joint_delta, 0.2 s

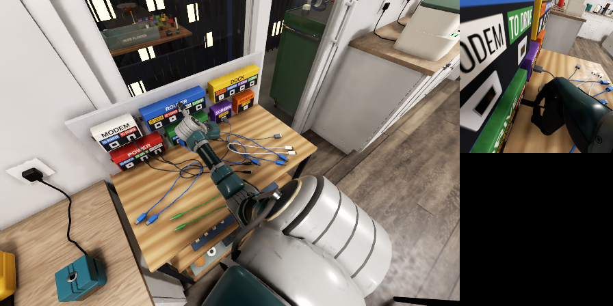R joints 20 15 12 83 -29 -86 101, 551 -466 50, 41 -13 -90, -34 -94 -2, 0, tips 15 39 107, 19 53 109, 6 46 63, -10 43 56, -22 42 51. Torso joints 757. Base. Head -52 52. Camera 96 -64 672, 39 -48 -78, -78 -62 0

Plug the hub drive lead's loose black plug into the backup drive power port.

R496498500512500499497500t504515491i503486490m500500500r500500500l501500500 B500500500
